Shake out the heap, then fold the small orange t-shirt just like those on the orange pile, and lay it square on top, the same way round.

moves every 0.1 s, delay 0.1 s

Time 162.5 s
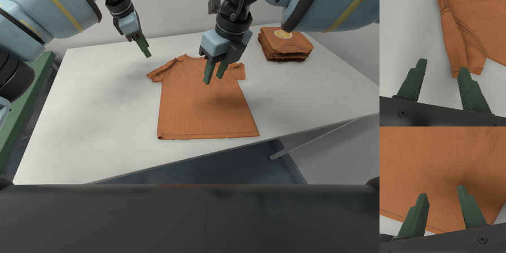C561 R519568328490599506584505554040e595516292 L461571372520596518530512405044e415534297 E500560

R473505478498516498500 L500505495496488501500
R473505477497516498500 L501505495496488500500
R472505477497515498503 L500505495496487500500
R472506478497515498500 L500506495496487500500
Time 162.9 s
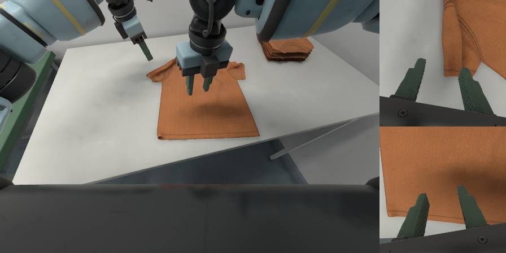C561 R507570318495600504595504532040e585514294 L461573370517597516547506412047e415535297 E500560

R472507479497516497500 L500506495496488500500
R472507478498516497500 L501507495495488501500
R471507478498515498500 L501507495496489501500
R470510478498510499500 L502508495498493500500
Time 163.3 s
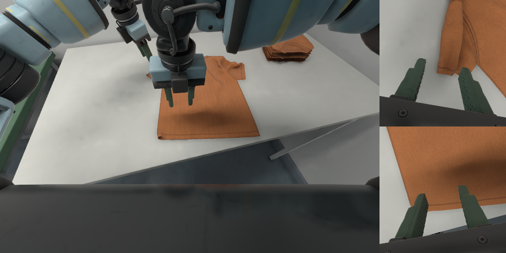C561 R494573309500600501600500509043e572512296 L462575368513598512563501422047e415536297 E500560

R470514479499504500500 L501510496499497500500
R473516482 L502512497
R477516485 L502511497
R482513489 L502509498
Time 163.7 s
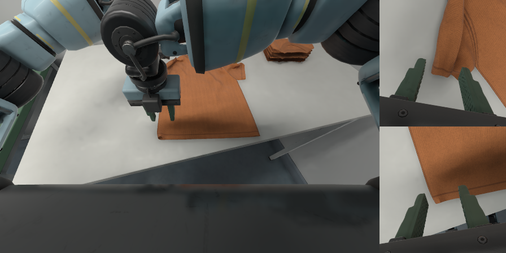C561 R482579300500600500600500503043e560514297 L462580366513599512566500425047e415538297 E500560

R487509492e487502499 L501507499
R494505496e492500499
Re499497499
hold
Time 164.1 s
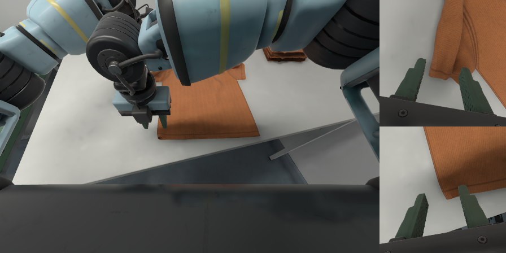C561 R477582297500600500600500503043e553515296 L463582366513599512566500425047e414539297 E500560

hold
R501505500500500500497 L499505499
R501510500 L499508499
R501513500 L499509499
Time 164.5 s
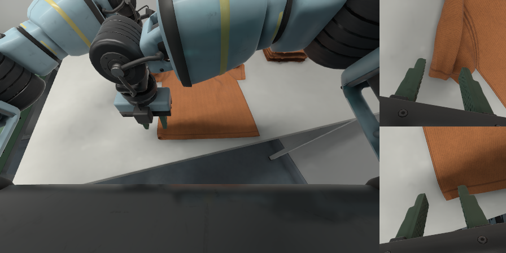C561 R478584297500600500600500503040e554515296 L463584366513599512566500425047e414540297 E500560

R501512500 L499509499
R501512500 L499509499
R501512500 L499509499
R501512500 L499509499
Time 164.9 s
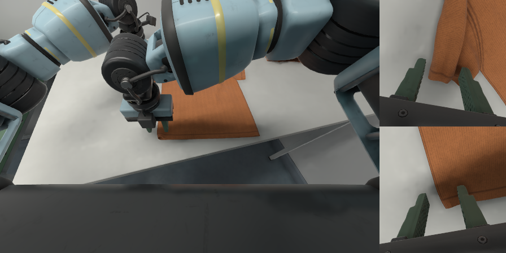C561 R478589297500600500600500503040e554518297 L462587365513598512566500425047e413542296 E500560

R501511500500500500497 L499509499
R501507500500500500497
hold
L500500501500500499500
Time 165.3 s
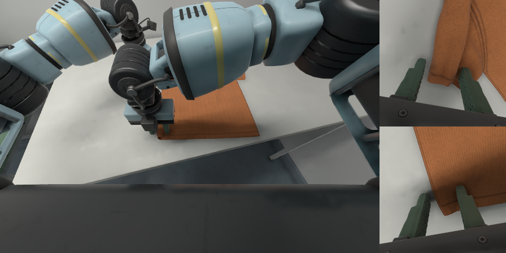C561 R479592298500600500600500503037e553520298 L462590365513599512566500425047e412544296 E500560

R500503500500500500493 L500500501500500499490
hold
hold
L500500500
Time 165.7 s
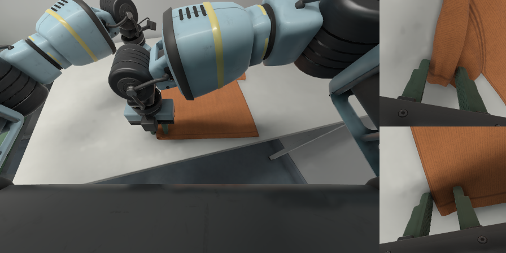C561 R479592298500600500600500503030e553520298 L462590365514598512566500425037e412544296 E500560

R499502500500500500490 L500500500500500500490
R499502500500500500490
hold
hold
R500502500500500501494 L500500500500500500490
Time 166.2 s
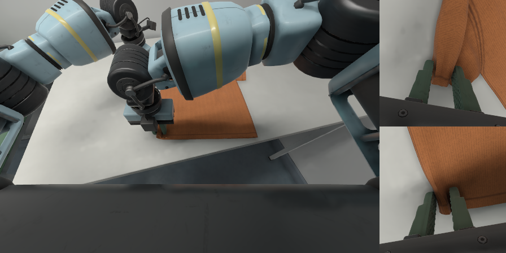C561 R479592298501600500600499503020e553520298 L462590365514598512566500425027e412544296 E500560

L500501500500500500490
hold
hold
R500503500500500500494 L500500500499500500492
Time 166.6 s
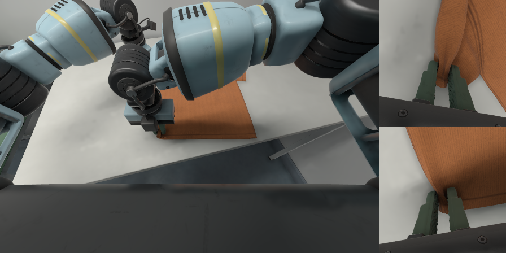C561 R479592298500600500600500503015e553520298 L462590365514598512566500425017e412544296 E500560

hold
hold
hold
R499502500499500500495 L500500501500500500495
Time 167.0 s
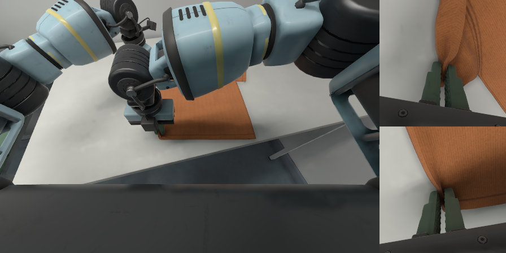C561 R479592298500600500600500503008e553520298 L462590365514598511566499425008e412544296 E500560

hold
R500503499
hold
hold
hold
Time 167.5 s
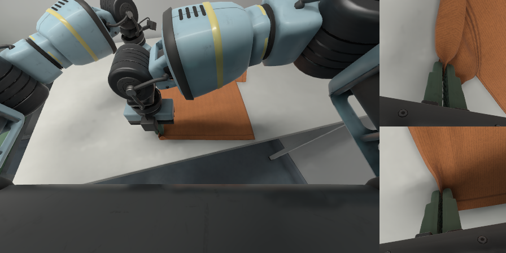C561 R479592297501600500600499503003e553520298 L462590365514598511566499425004e412544296 E500560

hold
R500500499 L497491506
R500498498 L494481511
R500496496 L494478512501500500500
R500495495 L495482510
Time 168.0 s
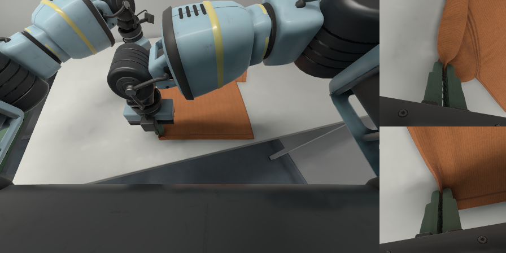C561 R479592297501600500600499503003e553519297 L460585368514598511566499425004e414541297 E500560

R500496494 L496487507501499501500
R500498494500501501500 L496491503
R500499492 L495497499
R501500490500500500500 L494501495
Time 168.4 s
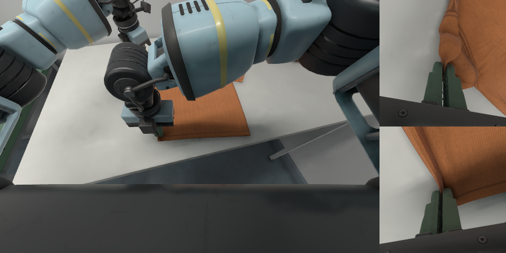C561 R479590294500600500600500502003e554518297 L459580370513598512567501425004e416538297 E500560

R501500488 L494504491
R502500486 L493505488
R502500484 L492505486
R502500484 L491505484
